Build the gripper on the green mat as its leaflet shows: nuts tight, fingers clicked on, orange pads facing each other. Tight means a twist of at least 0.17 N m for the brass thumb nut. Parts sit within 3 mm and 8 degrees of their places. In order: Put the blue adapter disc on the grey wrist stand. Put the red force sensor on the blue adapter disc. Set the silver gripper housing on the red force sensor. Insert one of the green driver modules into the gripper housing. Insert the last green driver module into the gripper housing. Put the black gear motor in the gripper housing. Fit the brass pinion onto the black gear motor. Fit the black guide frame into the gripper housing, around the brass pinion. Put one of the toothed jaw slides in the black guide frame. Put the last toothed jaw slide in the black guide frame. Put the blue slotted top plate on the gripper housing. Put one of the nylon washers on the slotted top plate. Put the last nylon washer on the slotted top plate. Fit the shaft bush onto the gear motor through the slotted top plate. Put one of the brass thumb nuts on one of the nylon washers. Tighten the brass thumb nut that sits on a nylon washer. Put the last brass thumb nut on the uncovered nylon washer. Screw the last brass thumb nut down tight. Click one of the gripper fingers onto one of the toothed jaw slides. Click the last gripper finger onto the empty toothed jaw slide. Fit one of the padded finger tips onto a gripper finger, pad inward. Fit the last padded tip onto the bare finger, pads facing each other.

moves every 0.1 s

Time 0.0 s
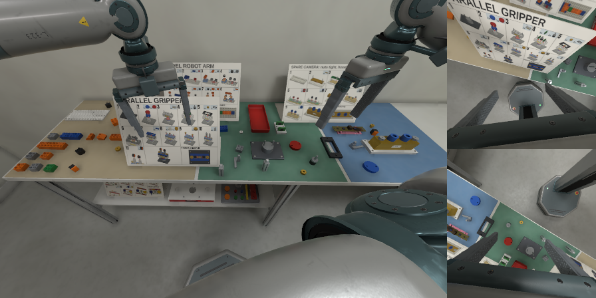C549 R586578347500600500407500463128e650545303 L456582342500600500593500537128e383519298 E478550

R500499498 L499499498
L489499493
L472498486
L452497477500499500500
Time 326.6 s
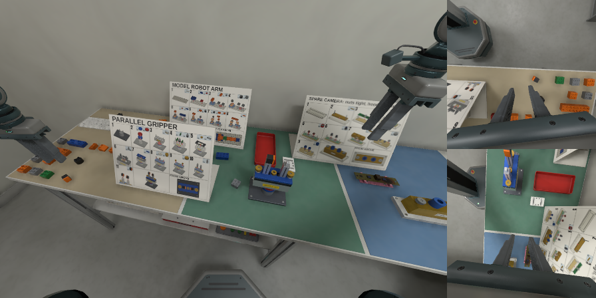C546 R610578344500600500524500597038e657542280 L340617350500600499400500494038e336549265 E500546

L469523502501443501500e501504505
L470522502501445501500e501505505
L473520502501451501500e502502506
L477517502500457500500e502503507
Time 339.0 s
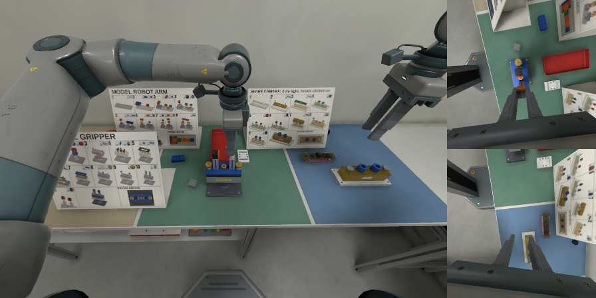C546 R609578343500600500524500597038e656541279 L505598344500600500502500600020e420530340 E500546

L504503499
L504503499
L504503500
L503504499
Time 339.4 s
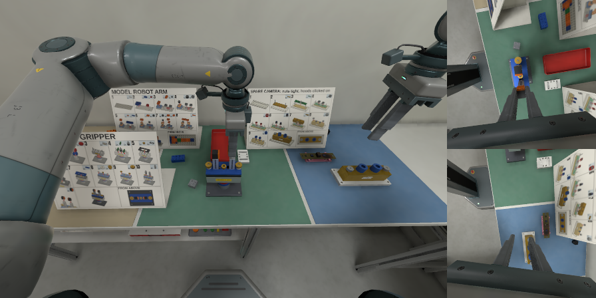C546 R609578343500600500524500597038e656541279 L507599344500600500501500600020e422531340 E500546

L502503499
L501503499
L500502499
L499502499
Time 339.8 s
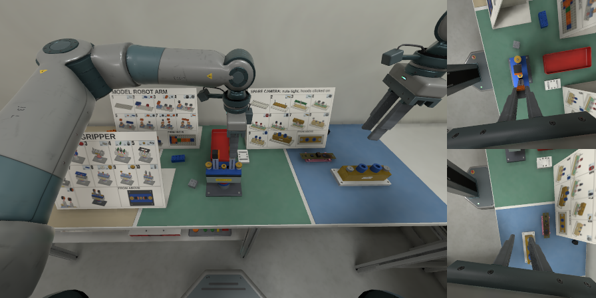C546 R609578343500600500524500597038e656541279 L507600344500600500501500600020e422532341 E500546

L499503499
L499503498
L499503498500499500500
hold
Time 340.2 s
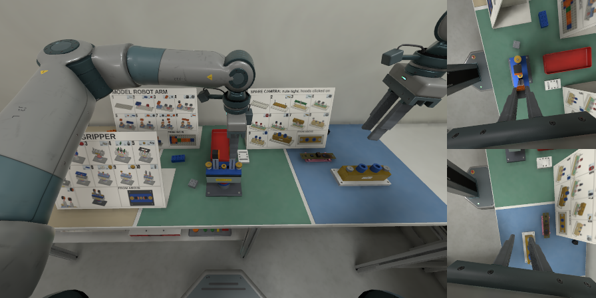C546 R609578344500600500524500597038e656541280 L507601344500600500501500600020e423532341 E500546

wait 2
L499500499
L499498499
L499497499
hold
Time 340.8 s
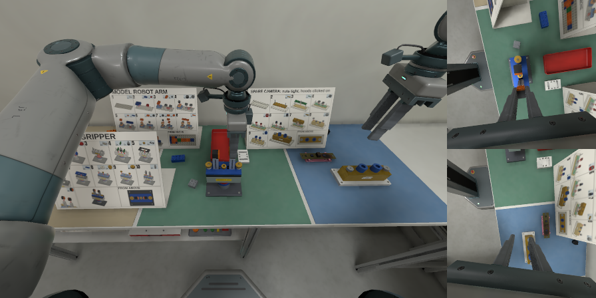C546 R609578344500600500524500597038e656541279 L507601344500600500500500600020e423532341 E500546

L500498499
hold
L499501499
L499502498
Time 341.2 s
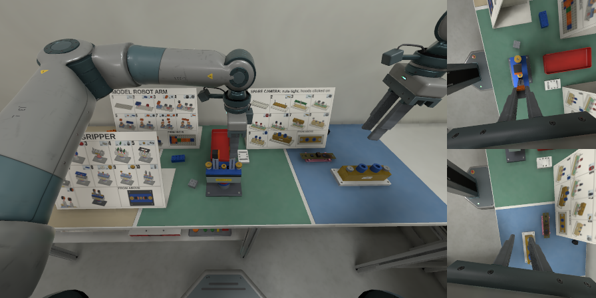C546 R609578343500600500524500597038e656541279 L508601344500600500500500600020e423532341 E500546

L499502498
L499503498
hold
L499503499
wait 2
L499500499
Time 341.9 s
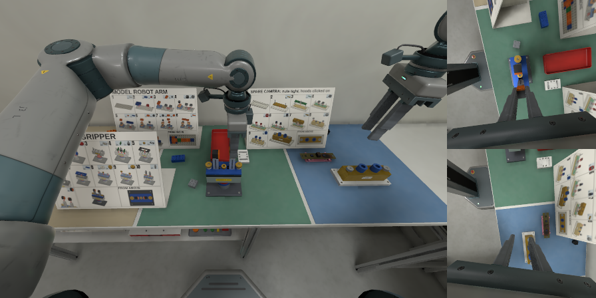C546 R609578344500600500524500597038e656541280 L508601344500600500500500600020e423532341 E500546

L499498499
L498498499
L497498498
hold
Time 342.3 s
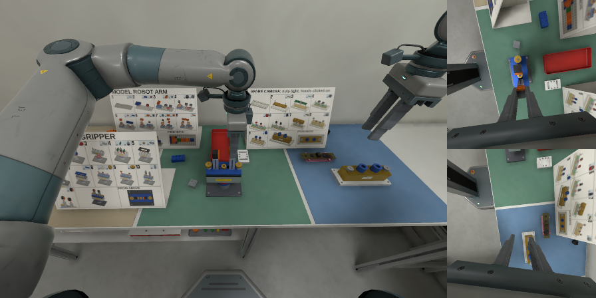C546 R609578344500600500524500597038e656541279 L507600344500600500500500600020e423532341 E500546

L497499498
L498500499
L498501499
L499502499
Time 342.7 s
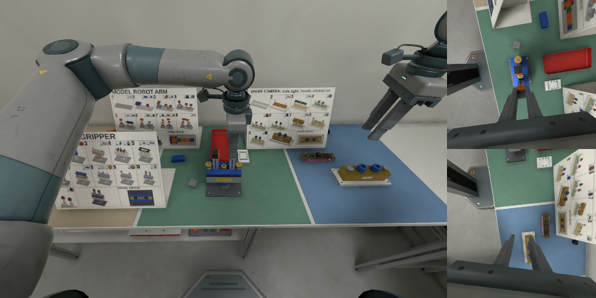C546 R609578344500600500524500597038e656541279 L507601344500600500500500600020e422532341 E500546

L499503499
hold
hold
hold
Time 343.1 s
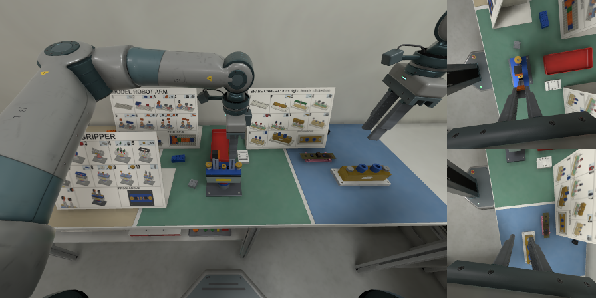C546 R609578344500600500524500597038e656541279 L507602344500600500500500600020e422533341 E500546

hold
L499505499
L499511499
L499511499
hold
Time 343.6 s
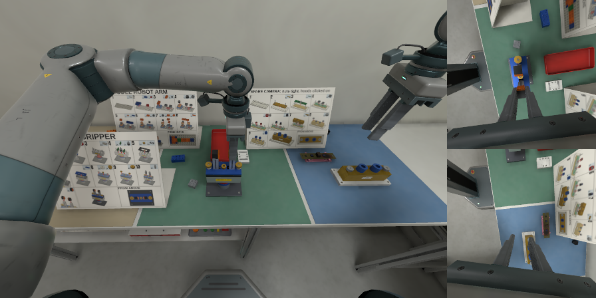C546 R609578344500600500524500597038e656541279 L507604344500600500500500600020e422534341 E500546

L499502499
hold
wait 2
L499501499500500500518
hold
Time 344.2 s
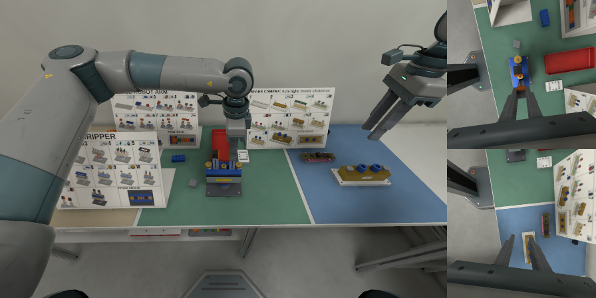C546 R609578344500600500524500597038e656541280 L507604344500600500500500600021e422534341 E500546

hold
hold
hold
hold
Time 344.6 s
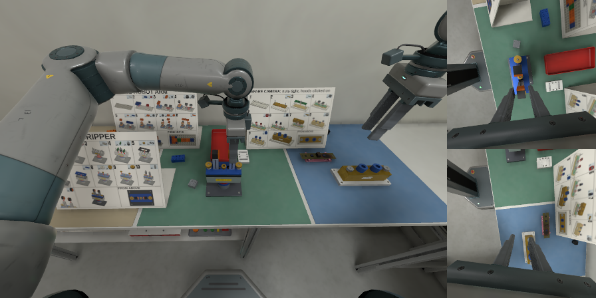C546 R609578343500600500524500597038e656541279 L507605344500600500500500600038e422535341 E500546

L498485499e499489498
L494470499
L480455500
L462449499
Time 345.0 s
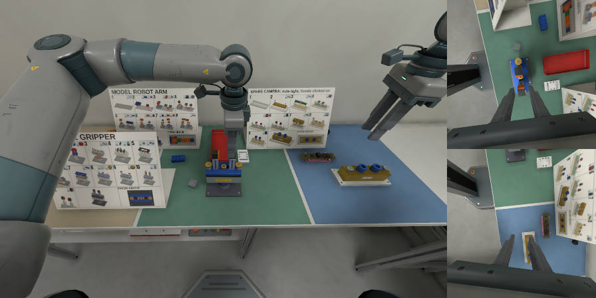C546 R609578343500600500524500597038e656541279 L505598344500600500500500600038e420530340 E500546

L441456499
L426467498
L417477498
L414482499e425500467
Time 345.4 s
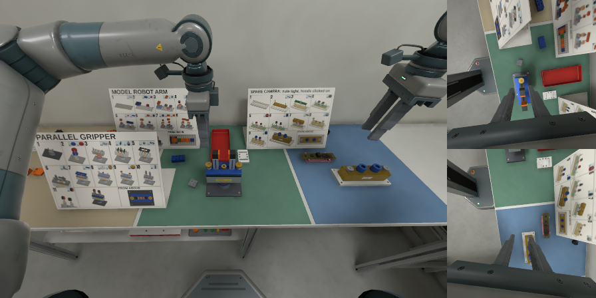C546 R609578344500600500524500597038e656541279 L482585344500600500500500600038e401525333 E500546

L413484498e426502462
L413485498e428504458
L413488498e431509455
L412490498e435511452
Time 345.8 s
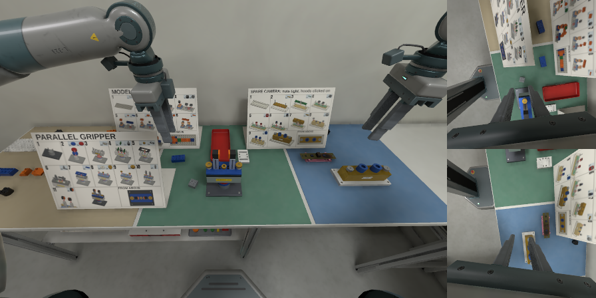C546 R609578344500600500524500597038e656541279 L458581344501600500500500600038e377526320 E500546

L411493498e439515450
L411495498e444516448
L411496499e449517447
L412497499e454518447
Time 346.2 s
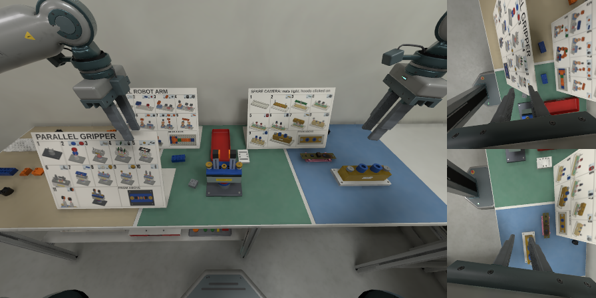C546 R609578344500600500524500597038e657541279 L427579345501600500500500600038e358530303 E500546

L415497498e461517450
L419498498e467515453
L427498498
L437498499
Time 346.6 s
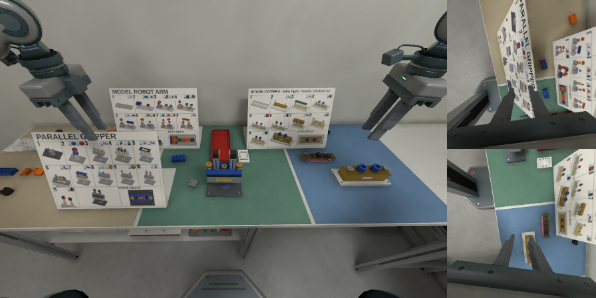C546 R609578344500600500524500597038e657541280 L402579344501600500500500600038e346536287 E500546

L451498499
L463498499
L477499499
hold
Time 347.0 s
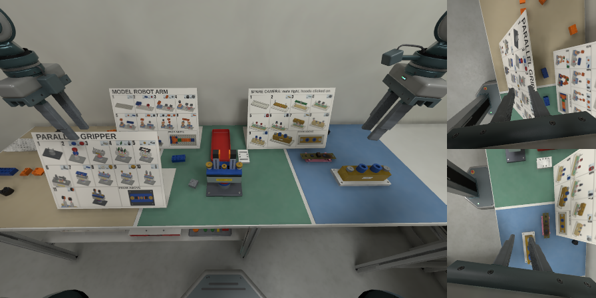C546 R609578344500600500524500597038e657541280 L391578345500600500500500600038e342538280 E500546

hold
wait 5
L501499499
hold
hold
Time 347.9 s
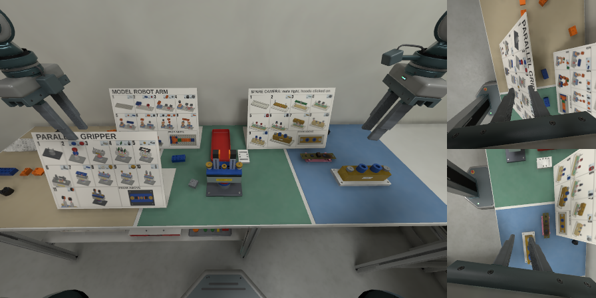C546 R609578344500600500524500597038e657541280 L390578345500600500500500600038e342538280 E500546

hold
hold
hold
hold
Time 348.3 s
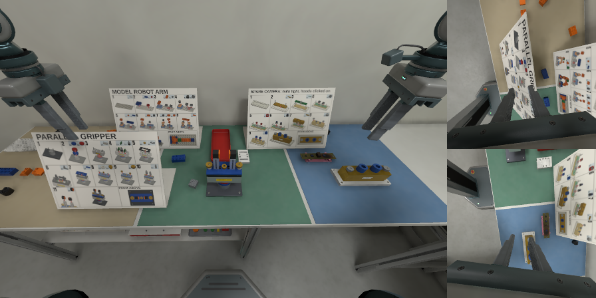C546 R609578344500600500524500597038e657541280 L390578345500600500500500600038e342538280 E500546

hold
hold
hold
hold
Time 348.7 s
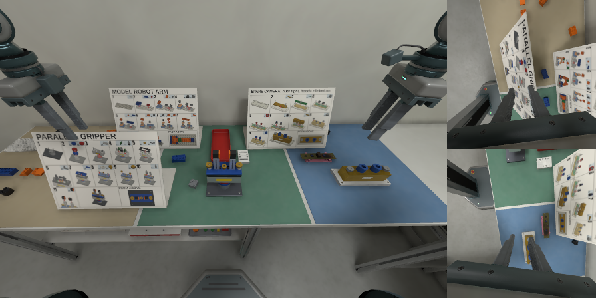C546 R609578344500600500524500597038e657541280 L390578345500600500500500600038e342538280 E500546

done
